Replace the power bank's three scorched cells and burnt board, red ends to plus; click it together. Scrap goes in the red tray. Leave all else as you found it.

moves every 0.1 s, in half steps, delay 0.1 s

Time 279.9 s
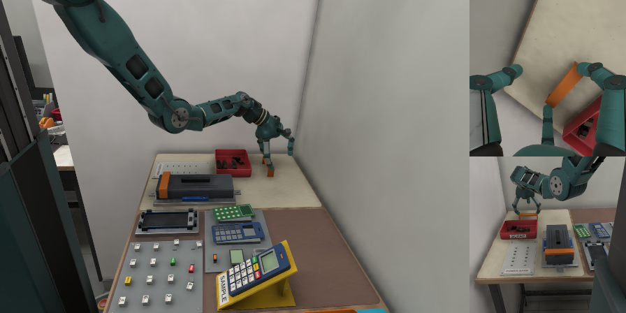C528 R544613468534594504407534490094t500449653i551529652m450529652e462559418

R497480497m503498500
R488462487i495497500
R473452470503498500500m504498500
R452460446i494496500
R436470427504500501500i493496500m505497500
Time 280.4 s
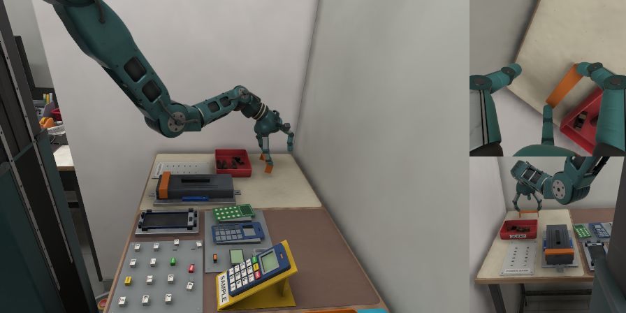C528 R541605464534594505407534490097t500445653i550529652m450529653e456564411

R427474419504502501500
R426474418504502501500i492496500m506496500
R426476418504500501500i492495500m507496500
R427476419504500501500i491495500
R427476419504502501500m508495500
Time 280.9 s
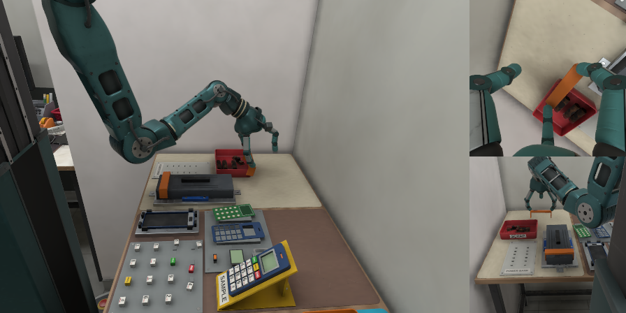C528 R522599444534594509406534492097t500445653i550529652m450529653e438573393

R430480422504502501500i490495500m509495499
R444494437
R459510456501500501500i490494500m510494499
R479524476i489494500
R492530491i488493499m511494499
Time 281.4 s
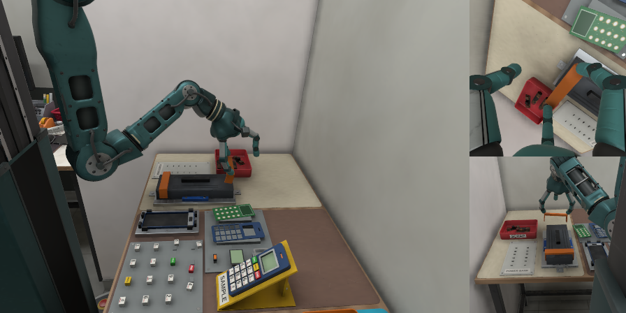C528 R507597427533593512406534493097t500445653i550529653m450529652e424574380

R500522497m511493499
Rm512493499
R500500500i487493499m513493499
Ri487492499m513492499
Ri486492499m514492499
hold
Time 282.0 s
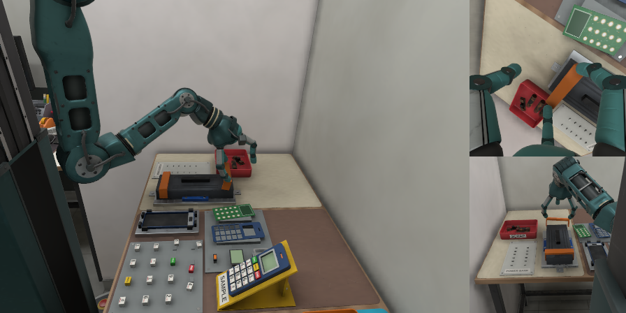C528 R507600427533594512406534493097t500445653i550529653m450529652e423574379

Ri485492498m515491499
R499504501501500499500i485491498m516491499
R496508502501500496500
R497508500i484491498m517490499
R499506501i483490498
R500504503m518490498
R500502506m519489498
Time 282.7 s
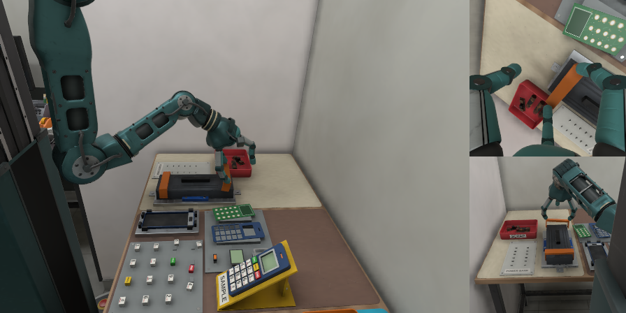C528 R506602427535593512407536493097t500445653i550529653m450529652e422573378

Ri482490498
R499502504m520489498
R499506504i481489498
R499508504i480489497m520488497
R499510504497500500500i479488497
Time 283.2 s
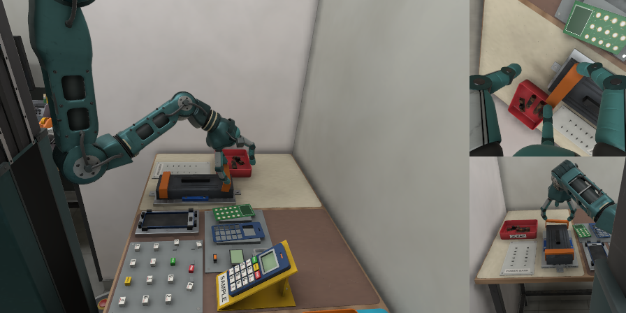C528 R506603428535593512407536493097t500445653i551529652m451528653e422573378

R500510506492500500500i478487497m520488497
R500508506489500498500
R500508506489500498500i477487497m521488497
Ri476486497
Ri476486496
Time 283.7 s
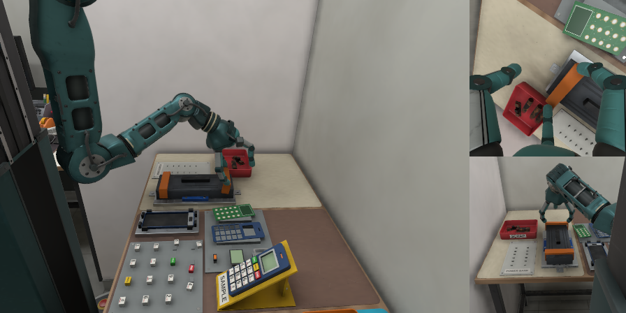C528 R506605429536593504407536490097t500445653i551529652m451528653e424574379

Ri475486496m522487496
Ri474485496
Ri474485495
R497502500501500493500i473484495m523487496
R494504500502498489500
R494510500501498490500i472484495m524486496
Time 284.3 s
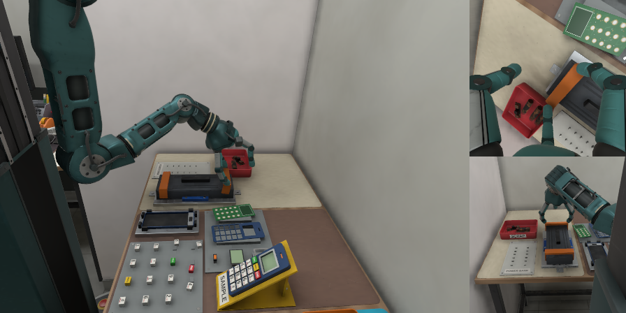C528 R505606429540591505409541490097t500445653i550529652m450529653e422573377

R497516500
R499520499i471483495
R501524499i471483495m525485496
R501530499i471483495m527485495
R501534499m528484495
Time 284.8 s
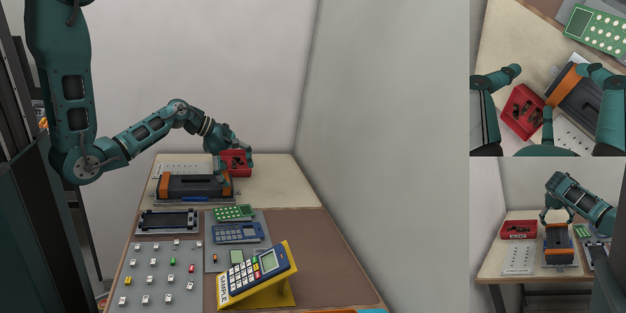C528 R505608429542591504410542489097t500445653i550529652m450529652e422573377

R501528499i470483495m528484495
R501528499i469482495
R501528499500500500500m529483495
Ri468482495
Rm530483495
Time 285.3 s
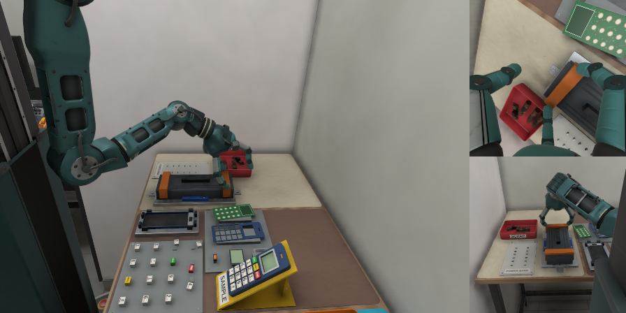C528 R505608429542591506410542489097t500445653i550529652m450529652e421573376

R501526499i467481494m530482495
R503520500m531482495
R501512501i466480494
R501504501m532482494
R501498501i465480494m532481494
R501498501i465480493m533481494
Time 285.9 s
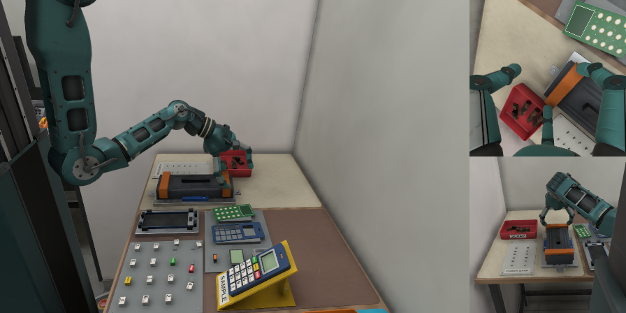C528 R505607429541591505410541489097t500445653i550529653m450529652e421573376

Ri464479492
Rm534481494
Ri463479491m534480493
Ri495497501m503498501
Ri512507499m485508498
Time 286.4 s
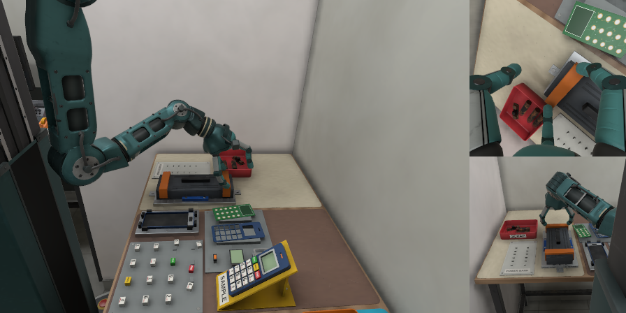C528 R505607429542591505410542489096t500445653i550529653m450529653e421573376

Ri515509498
hold
R500500500i509505499m492505499
Ri502501501m498501501
Ri499500501m500500501
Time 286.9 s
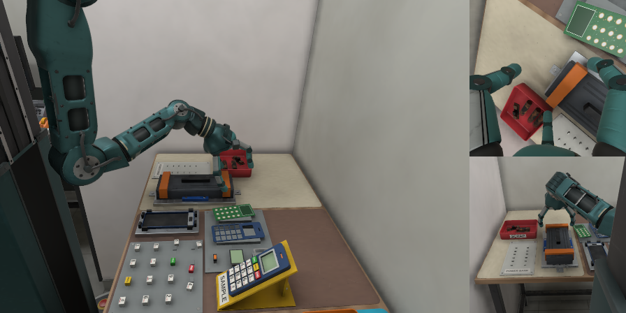C528 R505607429542591505410542489120t500445653i565538652m435538652e421573376

Rm502499501
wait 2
R500502500500500503500t500497500
R506506500499502510500t500495500i495497500m505497500
R510508498497504516500t500501500i490494500m510494500
R508508500496502513500t500502500i490494500m510494500
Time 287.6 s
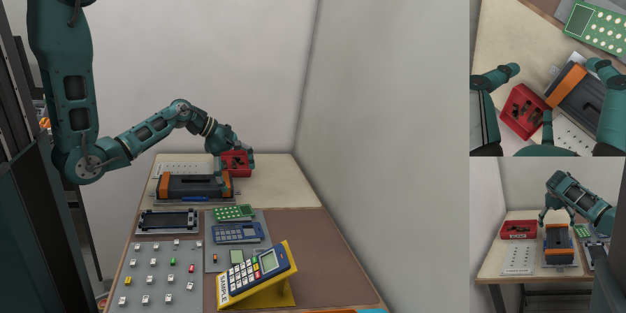C528 R506608429535594503407535490110t500443653i558533653m442533652e423574379

Ri490494500m510494500
Rt500493500i498499500m502499500
Rt500498500i492495501m508495501
Rt500498500i493496501m506496501
Rt500504500i491495501m509495501
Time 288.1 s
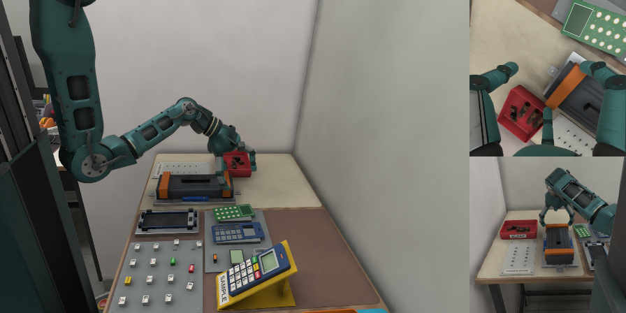C528 R506609429534594503407534490106t500442653i554531653m446531653e424574380

Ri491495500m509495500
Rt500503500
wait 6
R501502499
hold
hold
R501508499
R501512499
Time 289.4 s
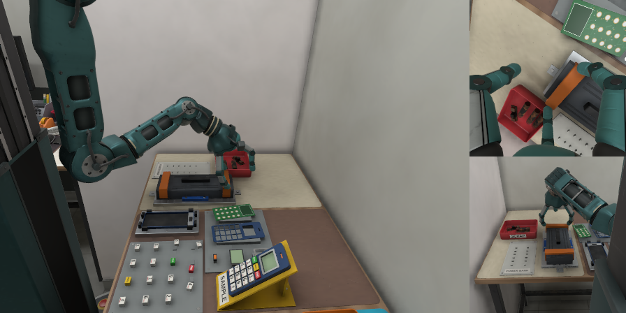C528 R506608429534594503407534490100t500445653i551530653m447531652e424574380

R501518499
R501522499t500501500i493496501m509495501
R501526499t500502500i492495501m511494501
R503530497t500503500i490494501m512493501
Rt500504500i489494501m514492500
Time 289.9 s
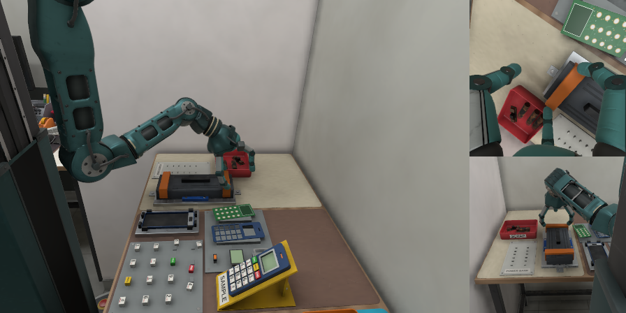C528 R506609429534594502407534490100t500446653i551530651m446531652e425574380

Rt500504500i488493501m515491500
Rt500504500i487492501m517490500
R501528496t500504500i485491501m518490500
Rt500495500i496497502m507496501
R501530496i495497502m508495501
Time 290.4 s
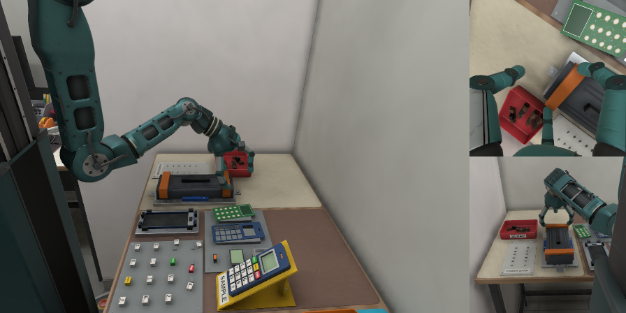C528 R507609429534594502407534489098t500449653i551530651m446531652e425574381

R501532496i494497502m510494501
R501534496i493496503m512493501
R501536496m513492501
Ri492495503m514492500
Rm516491500
Ri491495504m517490500
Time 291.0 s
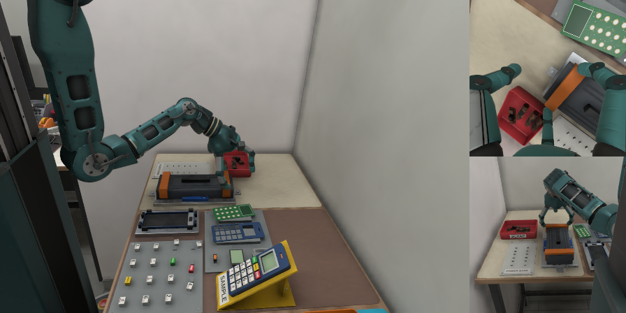C528 R507609429534594501407534489101t500445653i551530651m446531652e425574381

Ri490494504m518490500
Ri489494504m519489500
Ri488493504m520489500
Ri487493504m521488500
Ri487492503m522487499
R506504500500500500500t500497500i489494503m520489500
hold
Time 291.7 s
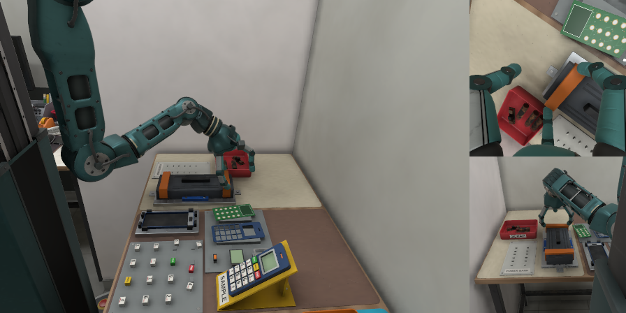C528 R506609429533594499406532488100t500445653i551530654m448530652e426574382

R507506498m520489500
hold
Ri487493500
hold
R505506497497500500500i487492499m519489499
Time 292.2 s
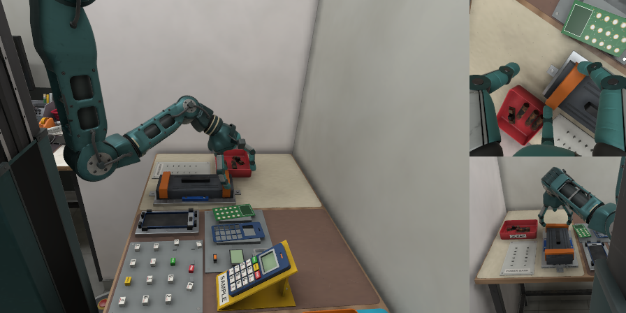C528 R506609430533594499406533488101t500442653i552530654m449530653e426574381

R506506500493500499500
R504504501490500496500i487492498m519489498
R503504500490500496500i486492498
hold
R504502496i484491498
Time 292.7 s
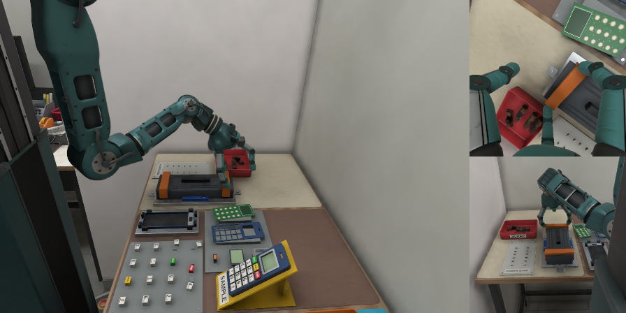C528 R507609430534594493407533486101t500442653i553531653m450529652e428574383

hold
Ri483490498
hold
Rt500495500i486492499m514492500
R504502498t500489500i492495501m509495502
Ri493496501m507496502
R503502500i494497501m506497502
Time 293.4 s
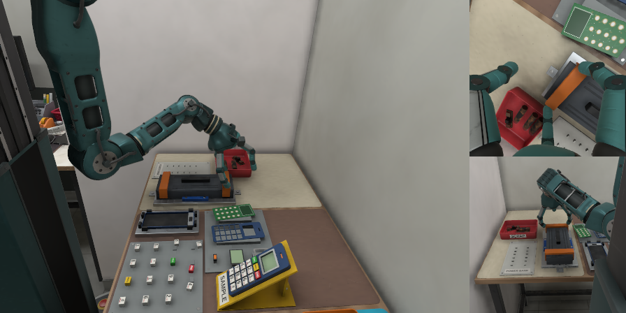C528 R507609430534594493407533486108t500434653i553531653m449530653e428574383

R504502498i495497500m504498501
R504496498503500500500i497498501m503498501
R504488498507500501500i498499501m502499501
R501484499508500500500i499499500m501500500
R501484499508502500500i499500500m499501500
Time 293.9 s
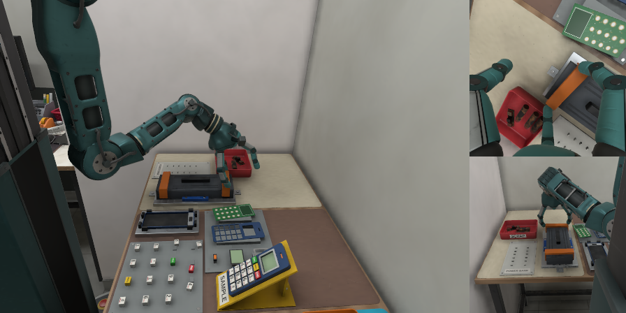C528 R507607430533594496406533487110t500432653i554531653m448530654e427574383

R500490500i501500500m497501500
R499496501501500501500i502501500m497502499
R499500501i504502500m495503499
Ri505503499m495503498
Rm496502499
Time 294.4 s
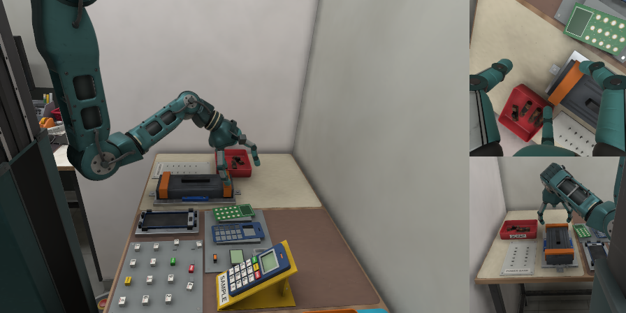C528 R507606430533594499406533489115t500432653i556532653m444532653e427574383

hold
Rt500507500i497498500m503498500
R499500499502504504500t500508500
R496500499502506507500t500506500i496498500m504498500
R496500499500508508500i496498500m504498500
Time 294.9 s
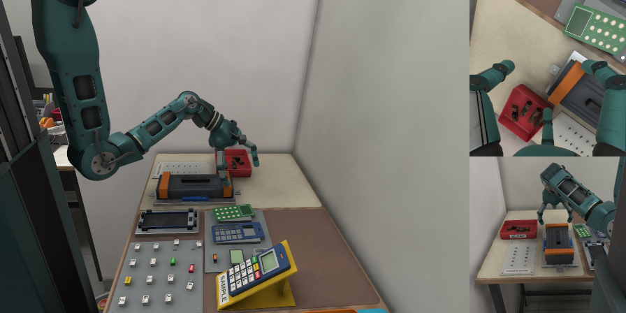C528 R507606430532595499406531490111t500438653i556532653m444532653e428574383

R496500499499508510500i496498500m504498500
R494502498501508511500i496498500m504498500
R494502498501508511500t500502500i496498500m504498500
R494500498500508508500t500503500i496498500m504498500
R496500499500508508500t500504500i496498500m504498500
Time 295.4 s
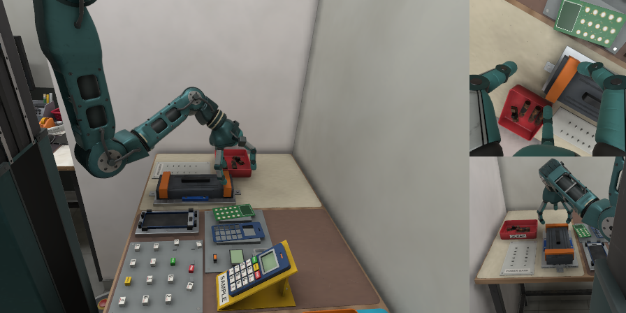C528 R505606430523597498403523497102t500439653i551529653m449529653e430574386

R494500498502508510500t500503500i496498500m504498500
R496500496502508510500t500503500i496498500m504498500
R497500497502508510500t500503500i496498500m504498500
R496500499502506510500t500503500i496498500m504498500
R494500498502506510500t500503500i496498500m504498500
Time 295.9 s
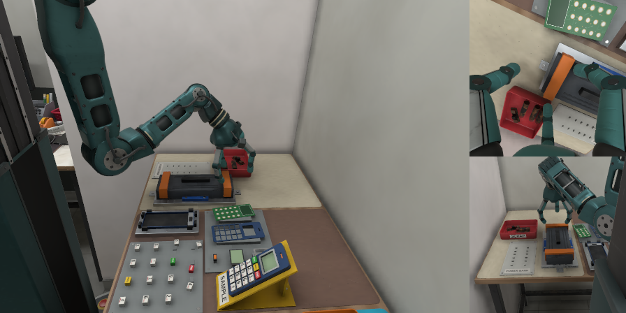C528 R504606429514599498401514505090t500444653i545526653m454526653e433574388

R494500498500508508500t500504500i496498500m504498500
R494500498500508508500t500504500i496498500m504498500
R494502498502508510500t500505500i496497500m504497500
R496502499502508510500t500505500i496497499m504497499
R496504499502508510500t500505500i496497497m504497497
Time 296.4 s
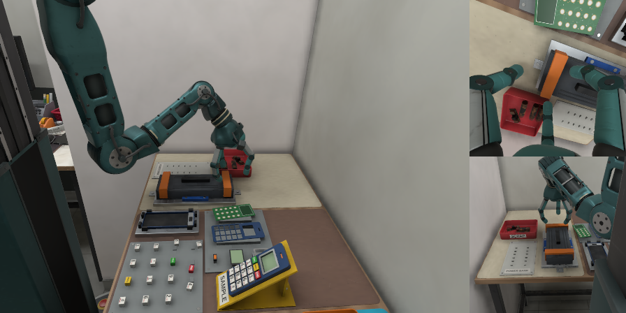C528 R502606428505600499401505512077t500451653i539523652m460523652e435573390

R496508496502506510500t500505499i496498495m504498495
R497512497502504507500t500505497i496498493m505497493
R499514499t500505495i496498493m504498493
R499514499501502501500t500506493i496498493m504498493
R499516499t500505493i496498493m504498493
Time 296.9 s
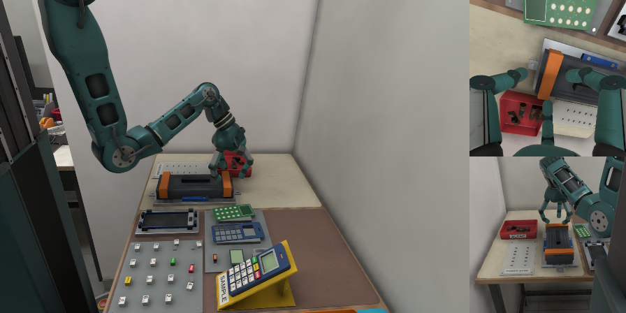C528 R501609428500600500401500516062t500458649i533519644m467519644e436573390

R500516500t500505493i496498493m504498493
R500514500t500504494i496498495m504498495
R500512500t500503496i496497498m504498498
R500508500t500503496i496497499m504498499
Rt500503497i495497500m504497500
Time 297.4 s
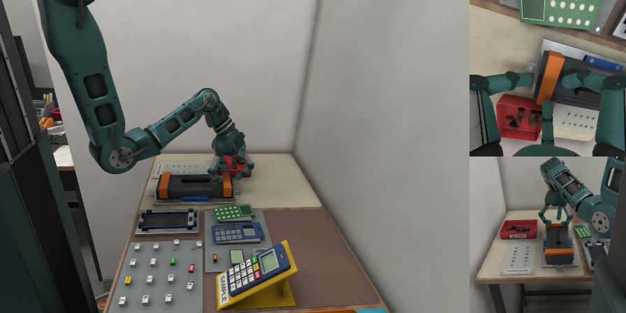C528 R501613428500600500401500516046t500466639i526515637m474515637e435573390

Rt500504497i495497500m505497500
Rt500504499i496497500
Ri496497500m504497500
Rt500503500i495497500m504497500
Rt500506500m504497500
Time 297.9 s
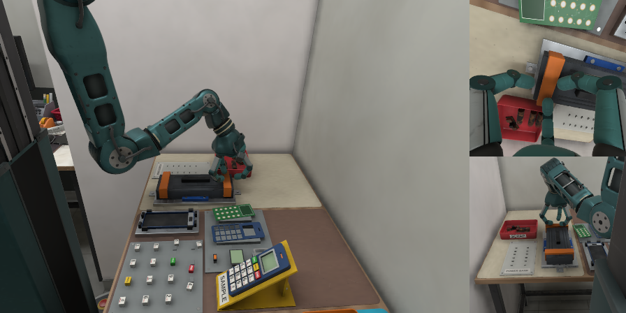C528 R501613428500600500401500516035t500471637i520512637m479512637e435573389

Ri495497500m504497500
Rt500505500i495497500m505497500
Rt500505500
Rt500505500i495497500m505497500
Rt500505500i495497500m505497500
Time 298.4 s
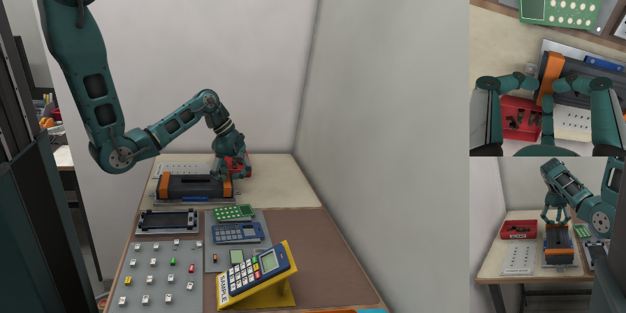C528 R501613428500600500401500516020t500478637i514508637m485508637e435573389

Rt500505500i495497500m505497500
Rt500505500i495497500m505497500
Rt500505500i495497500m505497500
Rt500505500i495497500m505497500
Rt500505499m505497499
